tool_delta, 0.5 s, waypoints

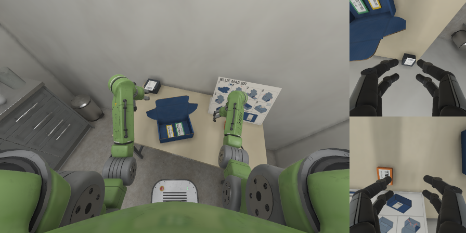R 327 728 439, 1 99 10, -98 -1 18, 68, tips 18 -42 147, 18 42 147, -18 42 147, -18 -41 147. L -197 529 478, 0 82 57, -100 0 0, 38, tips 18 27 147, 18 -28 147, -18 -27 147, -18 27 147. Base. Head 0 57. Camera 1650, 0 84 54, 100 0 0

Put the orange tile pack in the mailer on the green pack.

R476410514502496513501t500500500i500500500m500500500r500500500 L500499500500500500501t500500500i500500500m500500500r500500500 B499500500
